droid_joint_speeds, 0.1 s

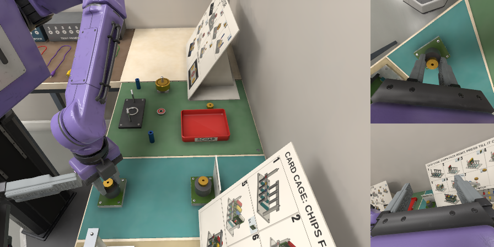R joints 153 100 26 135 46 14 45, 522 -226 1109, 83 55 -8, 52 -81 -26, 94. L joints 113 1 56 99 94 66 -140, 401 -52 858, 0 0 -100, 44 90 0, 32. Torso joints 729. Base. Camera 679 -286 1380, -21 66 -72, 96 29 -2

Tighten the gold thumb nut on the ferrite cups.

[0.02, -0.01, -0.02, 0.00, -0.02, 0.00, 0.02, 0.00, -0.02, -0.01, -0.01, -0.03, 0.01, -0.01, 1.98, 0.66, 0.000, 0.000, 0.000, 0.00]
